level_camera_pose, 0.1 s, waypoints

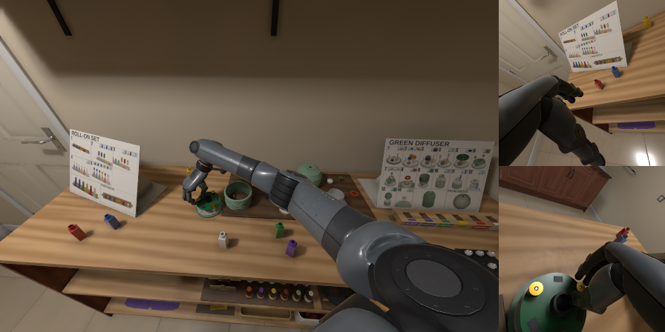R -215 550 476, 0 100 -1, -80 0 -60, 19, tips 17 29 123, 25 65 125, 6 65 125, -13 40 67. L -548 321 72, -1 100 -1, 43 -1 -90, 96, tips 17 13 122, 29 -106 123, 6 -107 125, -18 -107 121. Base. Head -25 38. Camera 612, 0 62 79, 100 0 0
R446638369500600499420500440019t500500500i500500500m500500500r500500500 L363580268499600499543499410096t500500500i500500500m500500500r500500500 B500500500 E500500

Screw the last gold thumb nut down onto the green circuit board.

R446638370501600500419501441019i500499499r500500499 L363580268500600500543500410096 E501500
